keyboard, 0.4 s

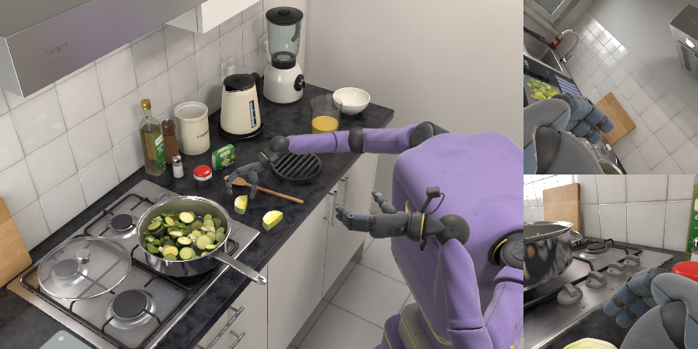R -77 1218 1438, -18 71 -68, -98 -9 16, 59, tips 17 4 106, 26 79 107, 7 79 107. L 210 838 949, -56 7 83, 82 -7 56, 83, tips 17 11 104, 26 -92 107, 7 -92 107. Camera 2173, 0 62 78, 100 1 0

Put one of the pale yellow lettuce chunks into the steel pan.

R> a6 f19 s12 x12 thumb 0 4 0 index 0 -5 0 middle 0 -5 0
